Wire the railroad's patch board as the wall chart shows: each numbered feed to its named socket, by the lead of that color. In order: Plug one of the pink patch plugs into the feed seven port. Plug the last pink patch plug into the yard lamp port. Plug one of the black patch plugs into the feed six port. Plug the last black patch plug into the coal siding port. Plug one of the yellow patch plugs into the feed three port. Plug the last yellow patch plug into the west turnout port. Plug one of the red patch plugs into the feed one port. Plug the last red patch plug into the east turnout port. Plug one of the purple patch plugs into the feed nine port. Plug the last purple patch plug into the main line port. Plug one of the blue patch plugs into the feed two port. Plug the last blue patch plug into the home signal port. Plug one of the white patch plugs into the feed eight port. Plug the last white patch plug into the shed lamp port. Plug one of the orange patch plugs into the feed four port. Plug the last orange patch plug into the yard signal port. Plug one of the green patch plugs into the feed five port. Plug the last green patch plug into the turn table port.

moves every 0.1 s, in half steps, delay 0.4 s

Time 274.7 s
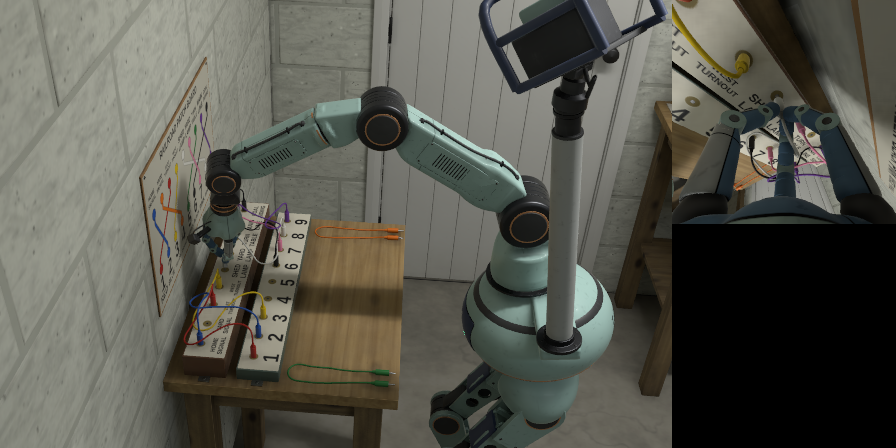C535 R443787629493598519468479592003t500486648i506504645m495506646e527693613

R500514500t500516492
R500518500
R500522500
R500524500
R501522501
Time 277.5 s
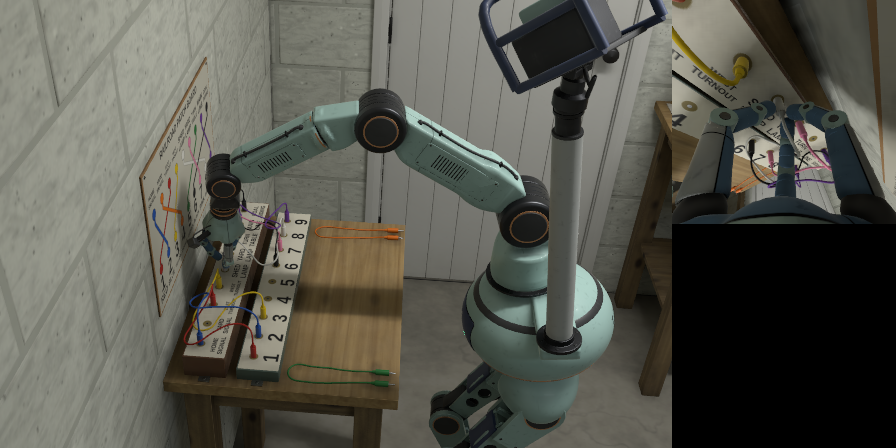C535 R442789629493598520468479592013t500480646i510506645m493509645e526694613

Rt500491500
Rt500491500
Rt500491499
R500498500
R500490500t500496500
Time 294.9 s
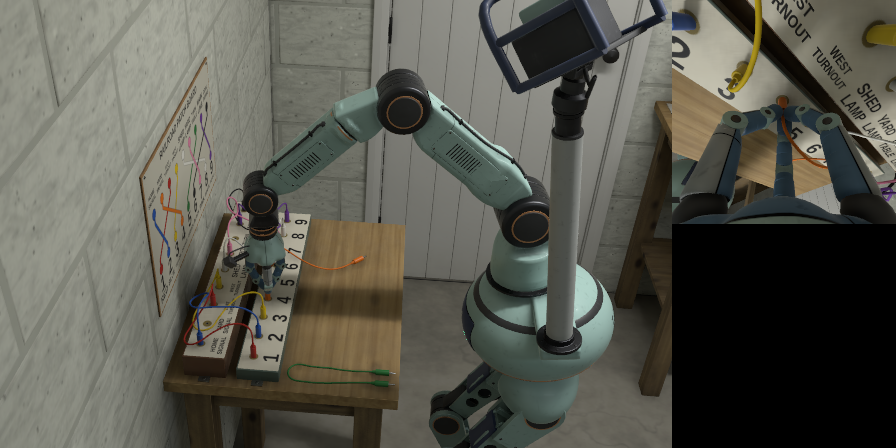C535 R468795610503600504485496599000t500490646i506505646m495504645e536681610

Rt500495499i504502500m496502500
hold
Rt500495499
Rt500495499i504502500m496502500
Rt500494500i504502501m495503501
Rt500492501m496502501
Rt500491502
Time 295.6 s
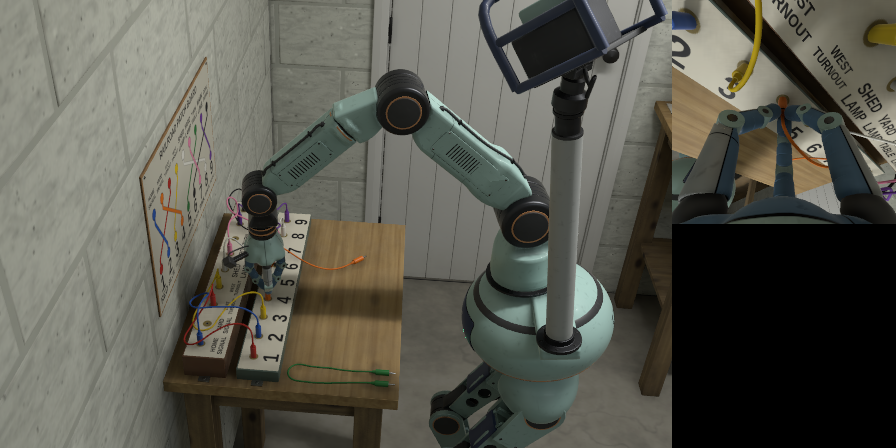C535 R468795610504600504485497599006t500486645i508506646m493505645e536682610

Rt500491501
Rt500491501
Rt500491500
Rt500491500
Rt500491500
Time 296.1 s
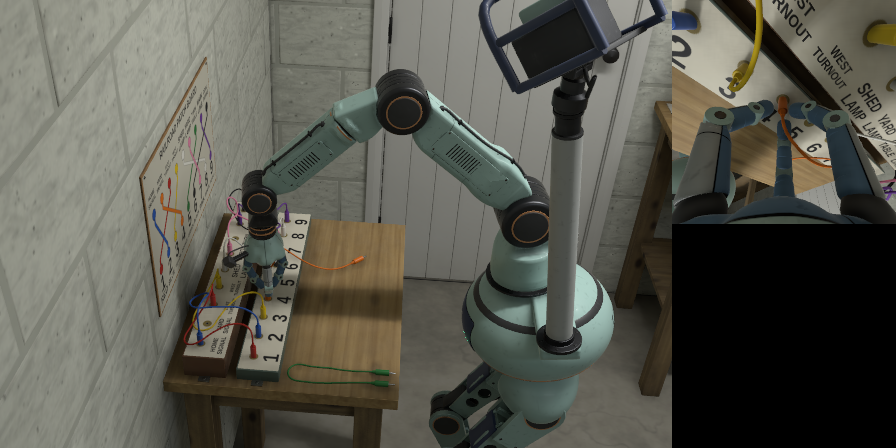C535 R468795610504600504485497599020t500476646i513508646m487508646e536681610

R500498500t500490500
R500488500
R500476500
R503456500
R503440500500498500500
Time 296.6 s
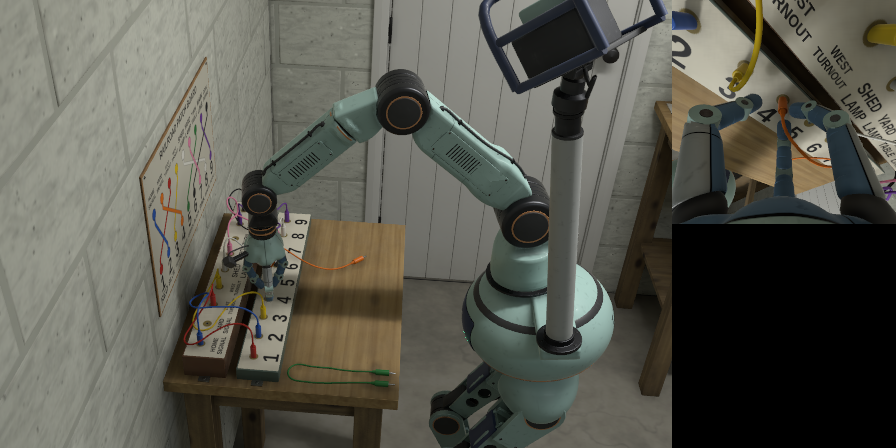C535 R468795610504600504485497599028t500464646i513508646m487508646e536681610

R503436503500494500500
R506450506500486500500
R513472513497468500500
R524490521496450499500
R537502531494438497500
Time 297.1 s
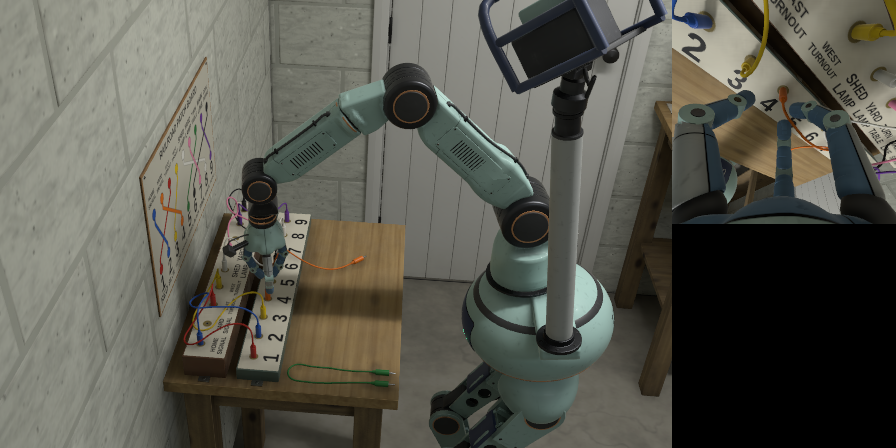C535 R469786610503600504484497599034t500455646i513508646m487508646e540677610

R550508540494432497500
R559510549496430499500
R563510553496430499500
R567512554494432497500
R567512554496434499500
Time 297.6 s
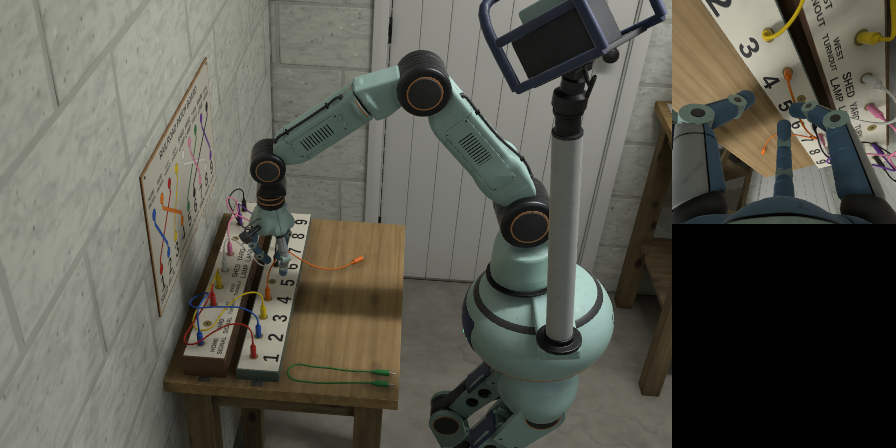C535 R473779614503600503457499590034t500455646i513508646m487508646e546672612

R566512555497434500500
R569512555497432500500
R567512554497434500500
R565512554497436500500
R563512553499434501500
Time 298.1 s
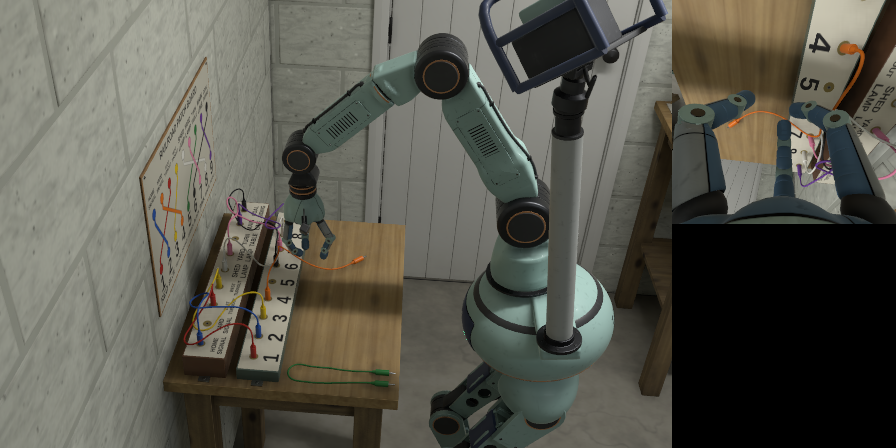C535 R491782628503600499409503541034t500455646i513508646m487508646e556665617

R557510547500434503500
R549516536501436504500
R537524528501440504500
R526538519501454504500
R514548511500472503500
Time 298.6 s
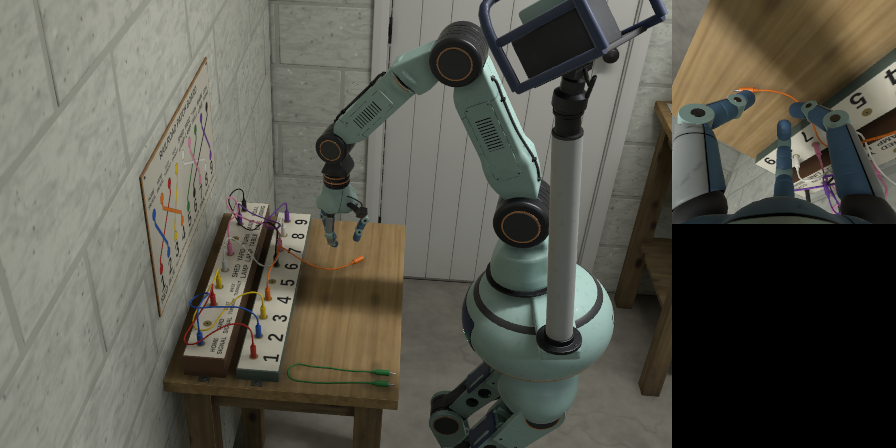C535 R508785641503600497401502486034t500455646i513508646m487508646e564661622

R506552506501486501500
R499548504
R494536503
R494522503
hold
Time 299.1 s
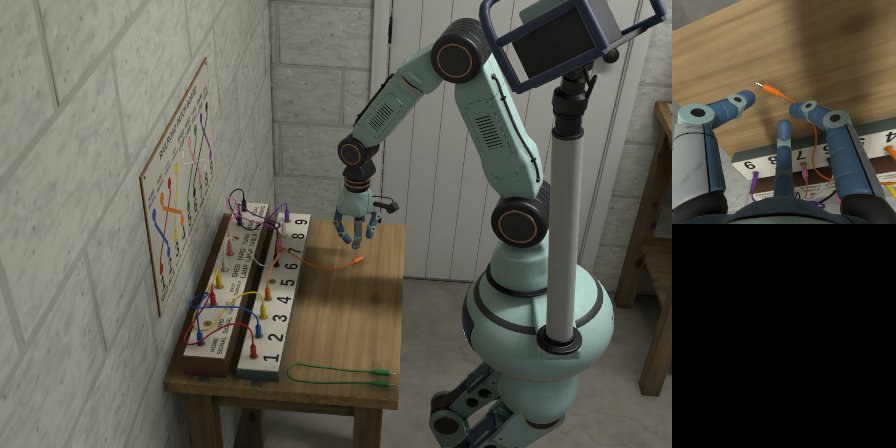C535 R519794649499600498421498438034t500455646i513508646m487508646e564662625

hold
hold
R500510500
R501522501500502500500
R503526500
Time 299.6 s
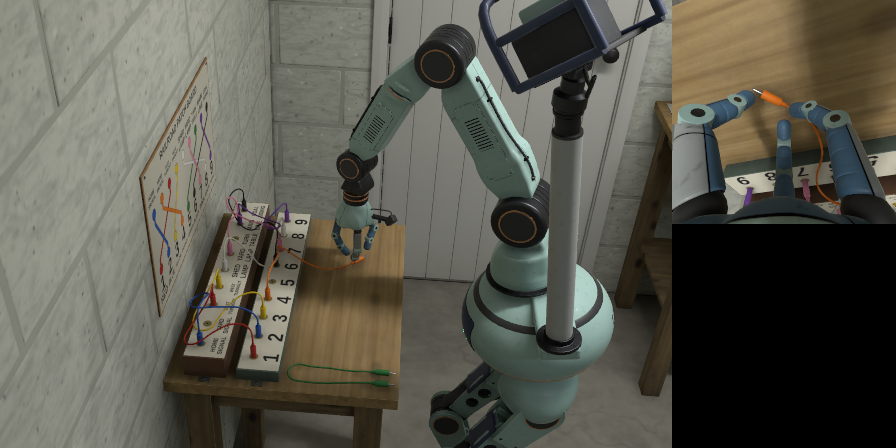C535 R518802650499600499422499437034t500455646i513508646m487508646e558666628

R500522500
R499518499
R500512500
R500506500
hold
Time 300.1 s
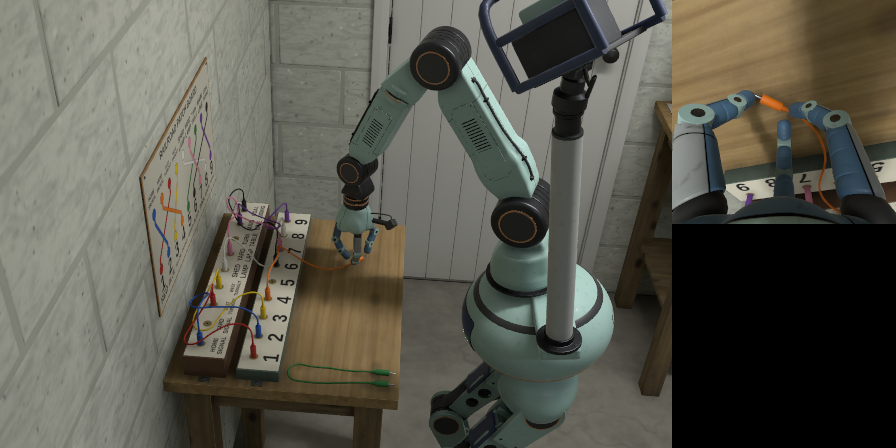C535 R518805651499600499422499438034t500455646i513508646m487508646e556668630

hold
Ri497498500m503498500
Rt500501501
hold
Ri497498500m503498500
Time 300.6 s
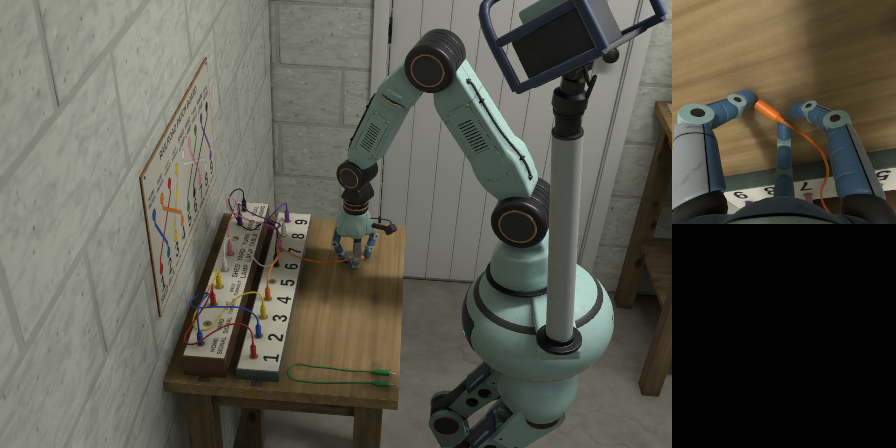C535 R518808650499600499422499438034t500455646i513508646m487508646e553669630

Ri497498500m503498500
Rt500500499i496497499m504498499
Ri496497499m504498499
Rt500500498
Rm503498499
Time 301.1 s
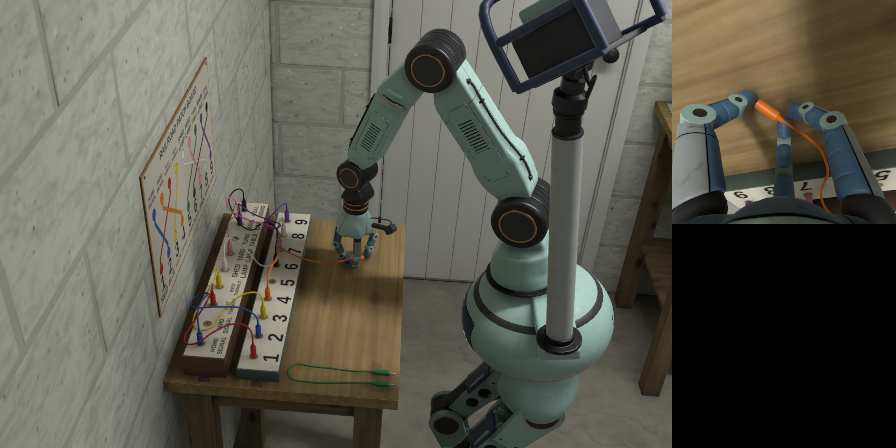C535 R518808650499600499422499438029t500455647i510506647m490506646e554669630

Rm504498498
Rt500501501m501499499
Rt500501502
Rt500502502
Rt500502502
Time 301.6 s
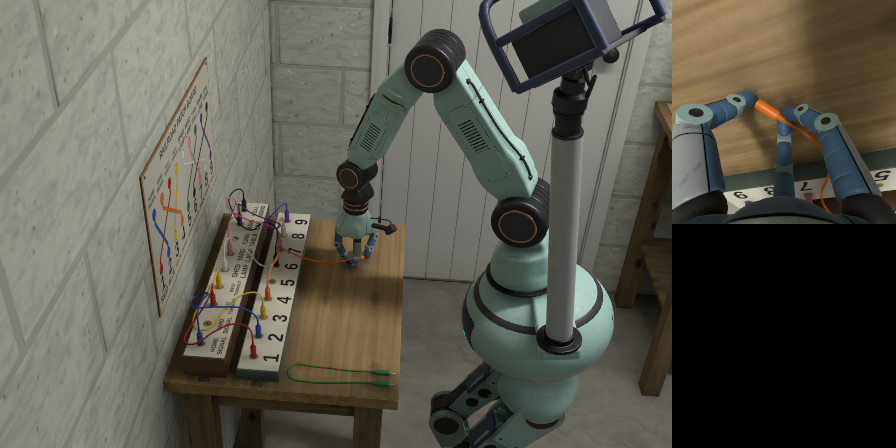C535 R518808650499600499422499438023t500455645i506503646m494503646e553669630

R500500500501500499500
R500502497510500487500t500501500i499500499
R499502496521498476500t500499499m501500500
R494500497528498468500t500497498m501500500
R496498499529500467500t500498499
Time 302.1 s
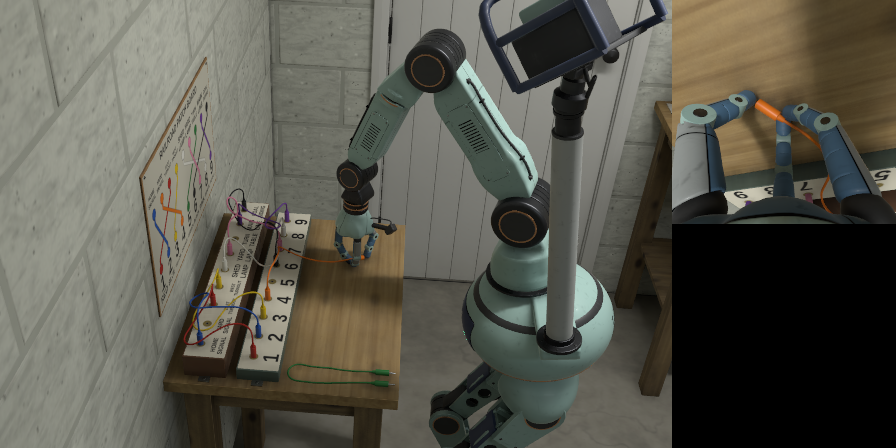C535 R518808650499600499422499438023t500456647i507503646m494503646e554669630

R496500499528502466500
R496500499528500466500
R497500497528500468500
R500500497528500468500
R499502499526500467500
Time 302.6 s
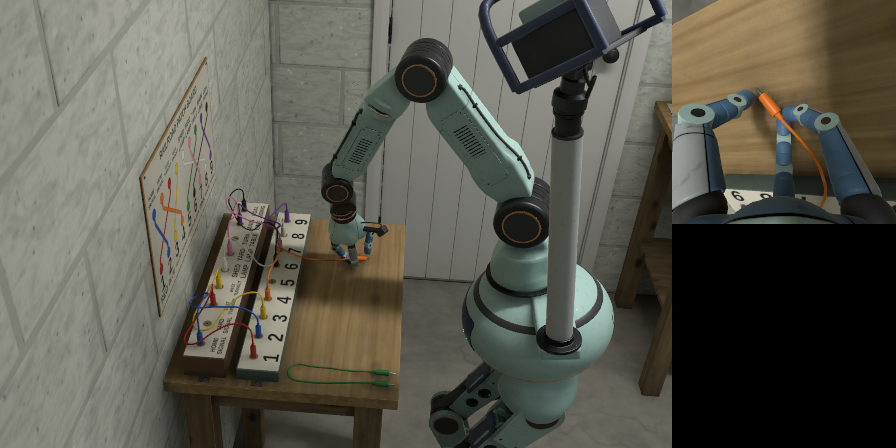C535 R518808650521596517425527439023t500455646i506503646m494503646e547673625

R499502499525500468500
R499502499517500480500
hold
hold
hold
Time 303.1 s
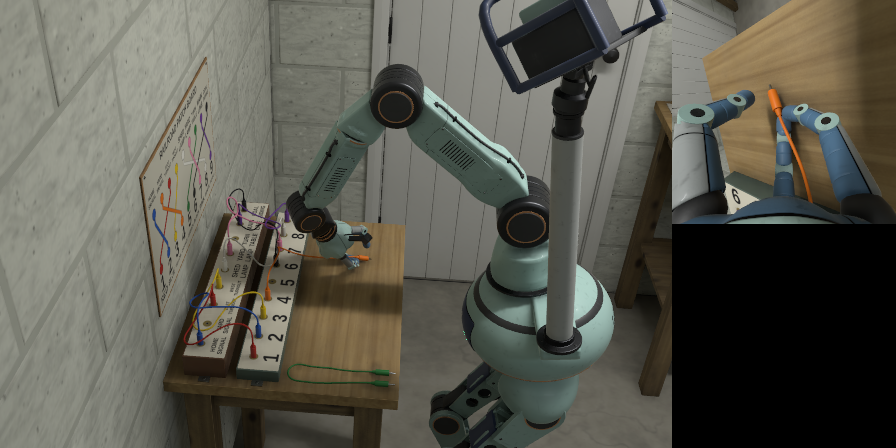C535 R518807651549578539439562451023t500455646i506503645m495503646e533685619

R500500500
hold
Rt500505501
Rt500503502
Rt500503502
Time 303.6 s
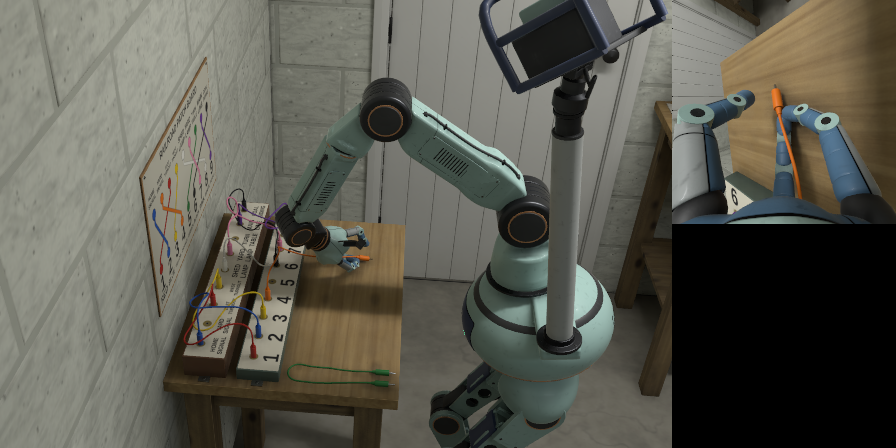C535 R518807651555570544445571456023t500455646i506503645m495503646e529690618

Rt500503502
hold
Rt500504502
Rt500504502
Rt500505501
Rt500507500
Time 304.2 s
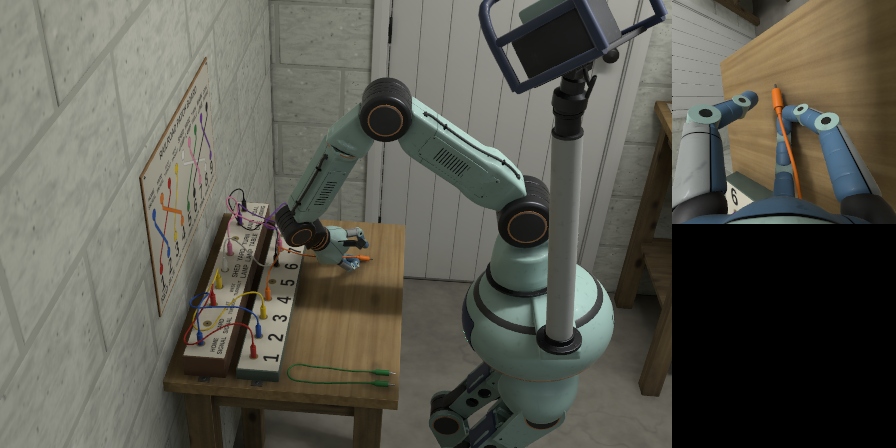C535 R518807651555571544445571456020t500459649i506503645m495503646e529690618

Rt500508499
Rt500508499
Rt500508499
Rt500507499
R500498500t500507499
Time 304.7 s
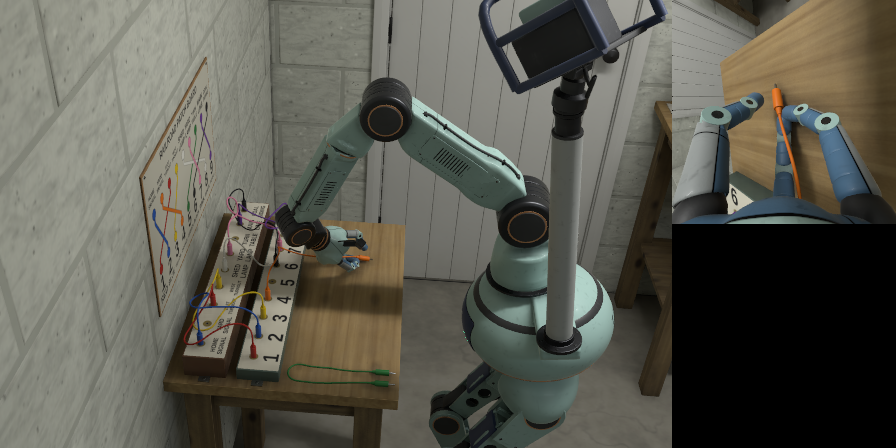C535 R518807651555571544445571456015t500466651i506503645m495503646e529690618

R500494500t500507499
R500486500t500507499
R500476500t500507499
R500470500t500508498i499500500
R500466500t500508498
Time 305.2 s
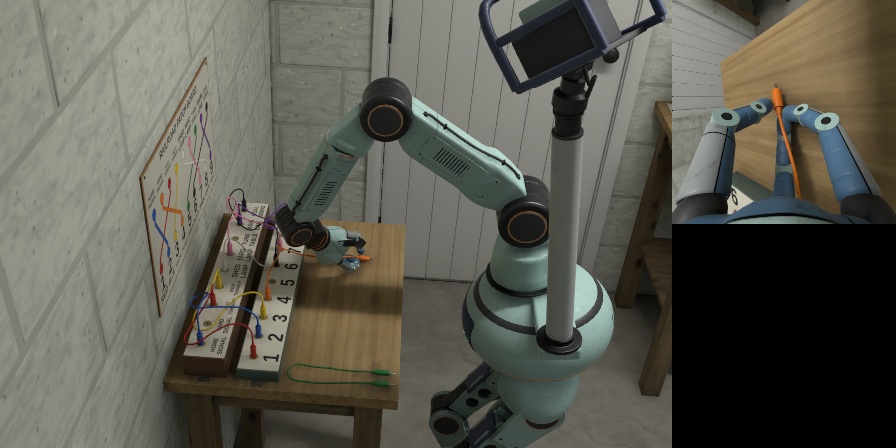C535 R518807651555571544445571456007t500478649i506503645m495503646e530690618

R500468500t500509496i498499499
R500474500t500511495i498497498m499498499
R500482500t500512494i498496498m499497499
Ri498494497m499495498
Rt500511494i498492497
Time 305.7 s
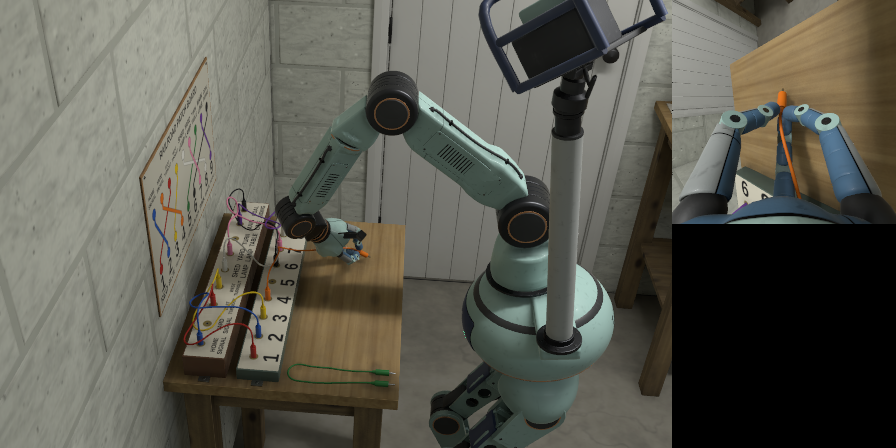C535 R518801651555571544445571456002t500486648i506504646m495504646e533685617

Ri497492497m501493499
hold
hold
R500490500
R499476499
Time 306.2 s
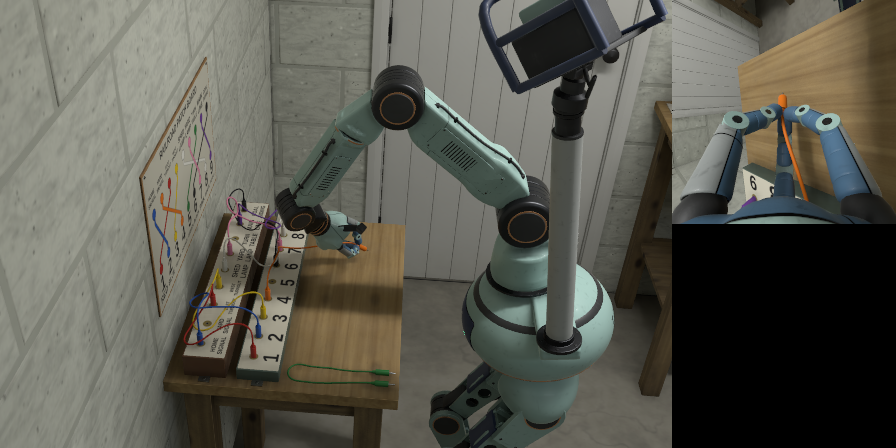C535 R518797651555571544445571456001t500489647i505505646m494504645e535683617

R496452493503502503500
R488432483504506507500
R470418462507512515500
R450416440510518527500
R432430420512526537500
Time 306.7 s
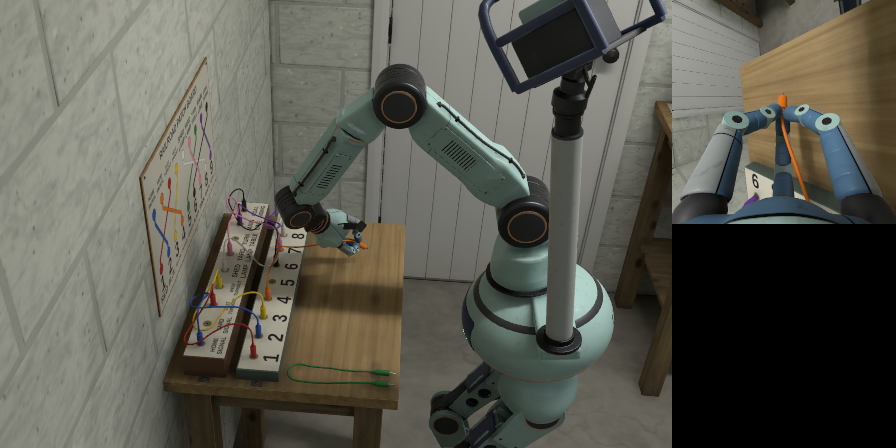C535 R518794651555571544445571456001t500489647i506505646m493502646e536682617

R424448409511530541500
R419468411509532539500
R417484414506536540500
R411490414503542540500
R410492418502544538500
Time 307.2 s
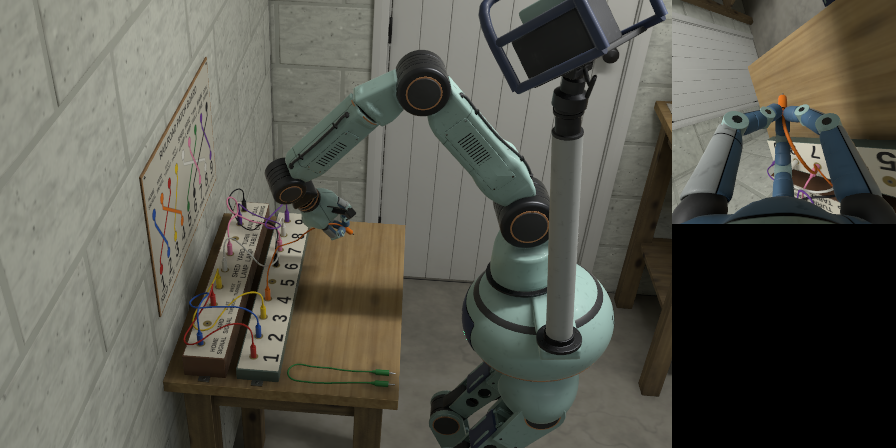C535 R508775638546577543427561470001t500489647i506505646m492502646e546672611

R405494422499546538500
R404498427498548537500
R401500429495552537500
R397500431492554537500
R399502435491556536500
